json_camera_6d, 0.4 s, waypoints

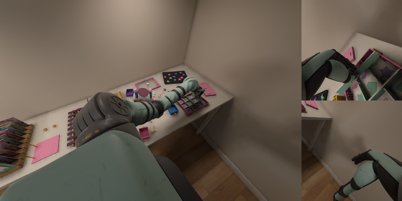R 440 269 266, 5 66 75, 82 -46 35, 81, tips 13 -10 103, 18 89 104, 3 90 105. L 362 -32 768, 14 58 80, -90 41 -13, 0, tips 13 -33 104, 18 -43 106, 4 -43 105. Base. Head 55 47. Camera 636, -5 -65 -76
{"right": {"position": [0.440, 0.269, 0.266], "rotation": [-0.574, -0.599, 0.559, 0.817, -0.460, 0.347], "gripper": 0.081, "thumb": [0.013, -0.010, 0.103], "index": [0.018, 0.089, 0.104], "middle": [0.003, 0.090, 0.105]}, "left": {"position": [0.362, -0.032, 0.768], "rotation": [0.404, 0.708, -0.579, -0.904, 0.407, -0.133], "gripper": 0.000, "thumb": [0.013, -0.033, 0.104], "index": [0.018, -0.043, 0.106], "middle": [0.004, -0.043, 0.105]}, "base": [0.000, 0.000, 0.000], "head": [0.960, 0.821]}

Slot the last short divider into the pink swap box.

{"right": {"position": [0.440, 0.269, 0.266], "rotation": [-0.574, -0.598, 0.559, 0.817, -0.461, 0.346], "gripper": 0.081, "thumb": [0.013, -0.010, 0.103], "index": [0.018, 0.089, 0.104], "middle": [0.003, 0.090, 0.105]}, "left": {"position": [0.362, -0.028, 0.773], "rotation": [0.404, 0.706, -0.582, -0.902, 0.411, -0.128], "gripper": 0.000, "thumb": [0.014, -0.046, 0.099], "index": [0.016, -0.034, 0.102], "middle": [0.004, -0.038, 0.103]}, "base": [0.000, 0.000, -0.001], "head": [0.959, 0.821]}
